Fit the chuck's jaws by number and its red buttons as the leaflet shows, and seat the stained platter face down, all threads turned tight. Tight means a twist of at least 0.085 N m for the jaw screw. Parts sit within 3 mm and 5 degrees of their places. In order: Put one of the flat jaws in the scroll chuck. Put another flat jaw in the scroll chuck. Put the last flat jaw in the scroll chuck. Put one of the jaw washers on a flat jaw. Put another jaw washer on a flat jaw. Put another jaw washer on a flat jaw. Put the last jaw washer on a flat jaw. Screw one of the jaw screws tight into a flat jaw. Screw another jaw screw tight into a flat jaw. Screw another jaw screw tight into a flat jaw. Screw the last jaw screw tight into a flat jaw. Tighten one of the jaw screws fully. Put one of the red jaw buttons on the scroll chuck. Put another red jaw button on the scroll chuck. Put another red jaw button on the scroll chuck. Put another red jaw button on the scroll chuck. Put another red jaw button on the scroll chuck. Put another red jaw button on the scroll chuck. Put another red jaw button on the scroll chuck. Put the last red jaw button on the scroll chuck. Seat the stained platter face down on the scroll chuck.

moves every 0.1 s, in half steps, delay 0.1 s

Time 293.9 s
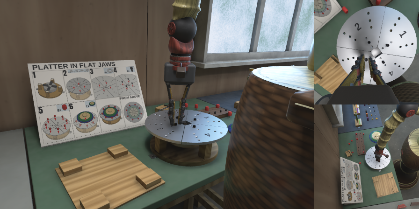C519 R516565413500600500600500492013e535397385

R504488498500528500500
R504496498
hold
hold
R504498508500482500500
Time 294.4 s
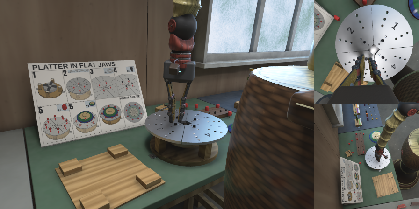C519 R516564413500600500597500474013e536396384

R506498518500460500500
R508498530500438502500
R510496538500424502500
R510496540500416500500
R512498540500414500500
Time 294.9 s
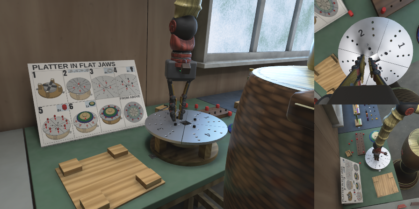C519 R518564419499600500598501519013e538397386

R510498536500420500500
R510498532500428500500
R506496524502444500500
R506498516502462500500
R506498508500482500500
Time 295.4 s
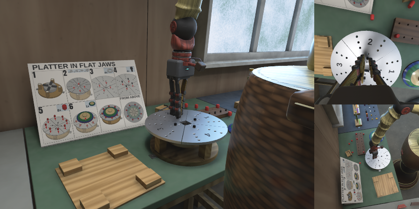C519 R519564427500600499570500571013e540399390

R504498502500494500500
hold
R502496498
hold
hold
hold
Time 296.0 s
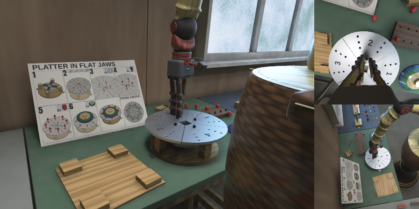C519 R519564428500600500566500575013e540399391

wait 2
R502504500
R502510500
R502512500
R504510500
R506504502
R508500506
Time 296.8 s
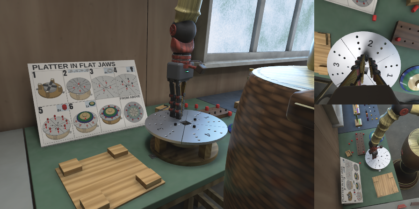C519 R519567428500600500566500575013e539401392

R500496512
R490498512
R484498506
R482498498
R492498490502500502500
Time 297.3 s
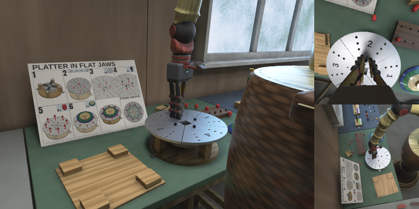C519 R519567429500600499566501575013e539402393

R510496480
R522496476
R526496474
R528496482
R524496496
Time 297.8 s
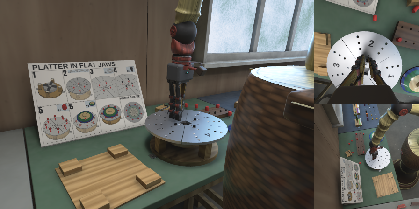C519 R519567427499600501566500575014e539401391

R510494512
R492496522
R480496526
R480498524
R482498512
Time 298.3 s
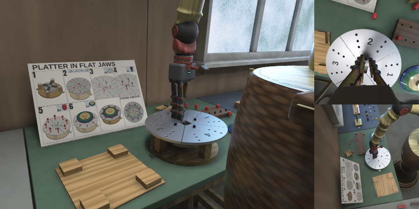C519 R520567428500600499566501575013e540402393

R484498500
R494496488
R510496478
R518496486
R518498492498500500486
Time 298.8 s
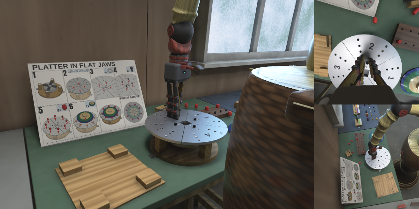C519 R517567429499600500566500575014e538401392

R512498500
hold
hold
hold
hold
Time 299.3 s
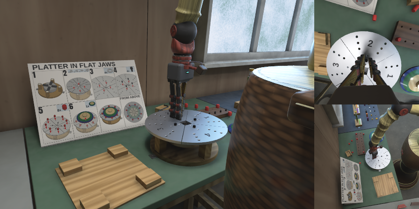C519 R519567428499600499566501575011e539401392

hold
hold
hold
hold
hold
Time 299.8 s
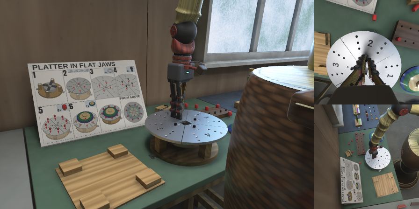C519 R519567428500600499567501575006e539401392

hold
R500496500500530500500
R502496500502560500500
R502496500502578500500
R500496500500578500500
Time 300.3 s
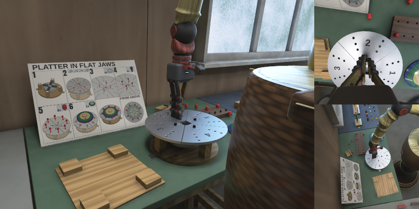C519 R520567428500600500580500560005e539401392

R500496500500580500500
R502498500500582500500
R502498500502582502500
R500498500502582502500
R500498502502580500500
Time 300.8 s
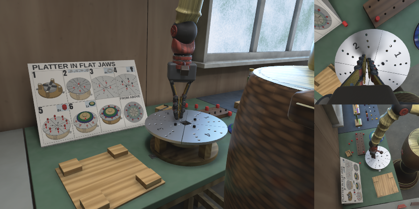C519 R520567428500600500600500497003e539401392

R498498502500582500500
R498496502500582502500
R496496504502582502500
R498496506502580500500
R498496506502576500500
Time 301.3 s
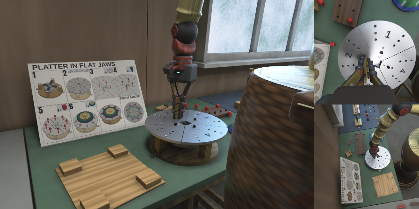C519 R520567427500600499576499435000e539401392

R498496508504550502500
R498498508504522502500
hold
hold
R500498508504528502510
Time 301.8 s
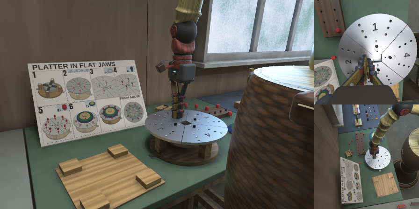C519 R520567427500600499548499412000e539401392

R500496508504554500507
R500492508504568500500
R500488508502568500500
R502484504502568500500
R504482498502564500500
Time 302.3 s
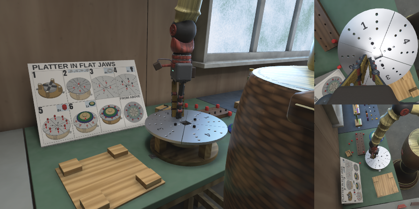C519 R519566428500600500510500401012e539400392

R502484494502542500500
hold
hold
hold
hold
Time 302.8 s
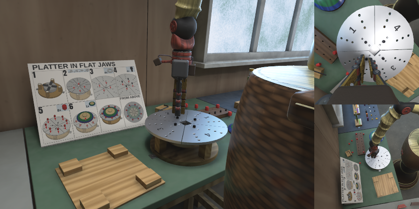C519 R519564428500600501480501402013e540398390

hold
R500486504500502502513
R492476514500508502500
R474478542502518504500
R457488570504530504500
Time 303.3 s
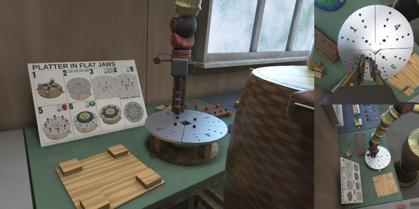C519 R518562429500600501478501402013e540397390

R445498589506538506500
R441504591506540506500
R445518583506540508500
R455538570506540508500
R467562552506540510500
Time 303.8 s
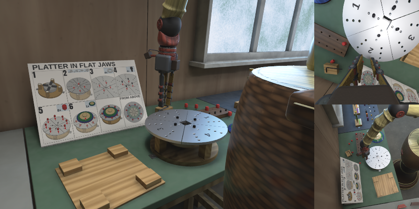C519 R505562449496600505450502414026e536404396

R478580536506538510500
R486580524506532508500
R490568516504526506500
R494546508504516506500
R498530502
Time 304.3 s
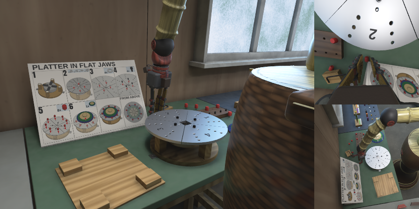C519 R499580459493599509426501432026e531421405

R502514500
hold
hold
hold
hold
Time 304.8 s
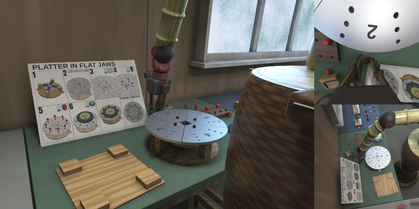C519 R498585460491599511425500434026e530425406

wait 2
R502506500488502492500
R502518500480502484500
R500524502482502484500
R500522500490500492500
hold
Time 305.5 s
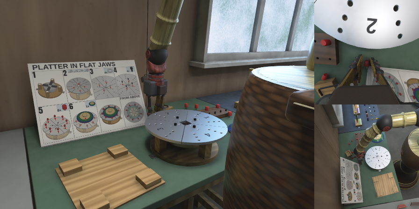C519 R498589460500600500424500435026e528431409

R504500496500500500500
hold
R504498498500500500489
R502498500
hold
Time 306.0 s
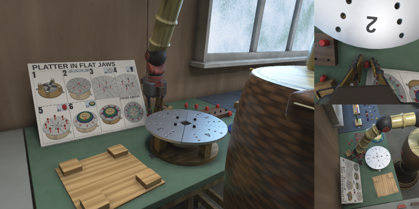C519 R498590460500600500424500435026e527432410

hold
hold
hold
hold
hold
R504476498
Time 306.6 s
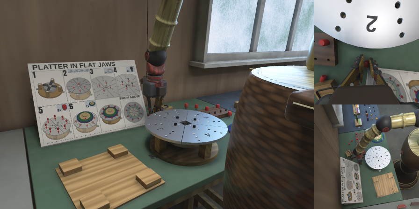C519 R498590460500600500424500435017e527432410

R506450498502494498500
R518418496504476490500
R532402490506456482500
R544392486508444476500
R554396483506438474500
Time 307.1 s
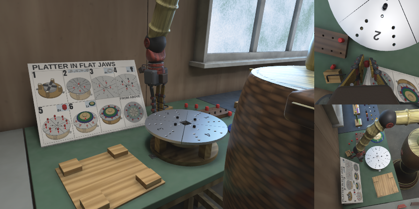C519 R502574459507600504438508422017e528421405

R574422479502436470500
R596452473498438468500
R616480465494440464500
R622490463494440464500
R626496461494438464500
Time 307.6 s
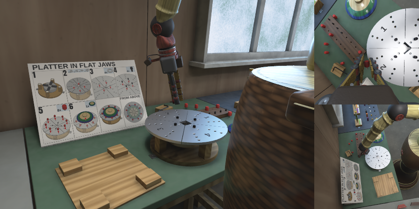C519 R523560452528595514490517402017e533405395

R626496461494438464500
R624496461494440464500
R616500463494444464500
R592508471494454468500
R568518481494464474500
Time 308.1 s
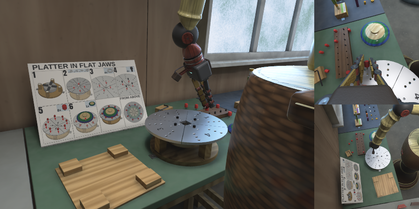C519 R552560442544586527543507410017e540403390

R544524494496478484500e500530518
R526526500498490492500e498528524
R512516502
R506504500
hold
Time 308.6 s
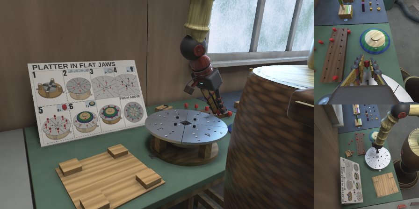C519 R560566442548582531555500416017e541409393

hold
hold
hold
hold
hold
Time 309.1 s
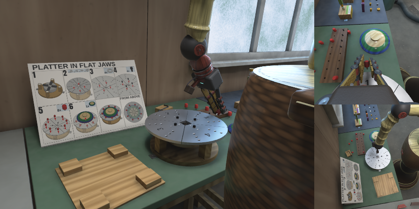C519 R560566442548582532555500416017e541409393

hold
R500502496
R496504494
R494504492
R496500494498500502500
R498496494492500512500
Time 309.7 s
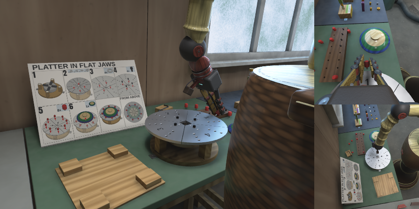C519 R559567441548582532554500416017e540410393

R502492498486500522500
R504492500482500530500
R502492498480500532500
R500492498480500532500
R498494496480500530500
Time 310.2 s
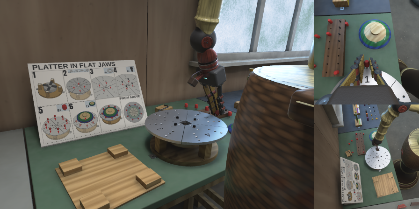C519 R559566440533592521555500416018e549403395

R498496496482500528500
R496496496482500526500
R498496496484500524500
R498498496488500520500
R500500494490500518500
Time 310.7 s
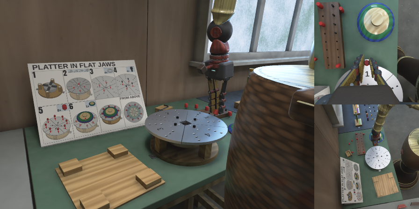C519 R558565440510599506555500416018e558396406

R498498494490500516500
R494498494
R492496494
hold
R496496496
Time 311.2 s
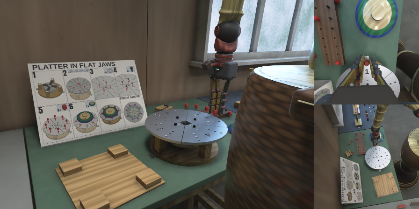C519 R558565440500600500555500416018e563396410

R498498498500500502500
hold
hold
hold
hold
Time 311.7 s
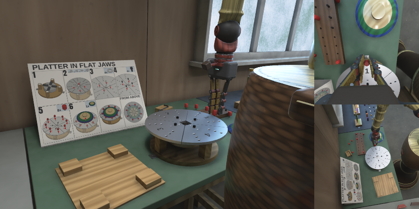C519 R558565440500600500555500416017e563396410

R498496498
R496496496
hold
hold
hold
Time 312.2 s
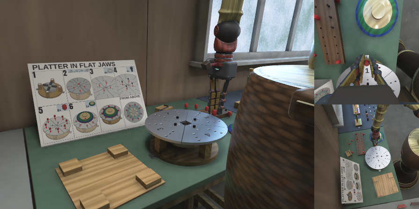C519 R557565440500600500555500416017e563396410

R502480498
R502466494
R494462472500496500500
R487472444500494500500
R481486428500494500500
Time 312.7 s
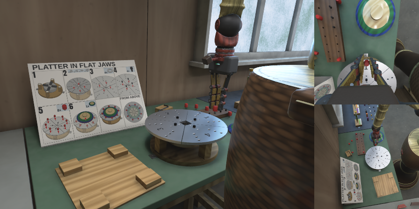C519 R557560436500600500556500417017e563391407

R479496432500494500500
R486510454
R494518478
hold
R502504500
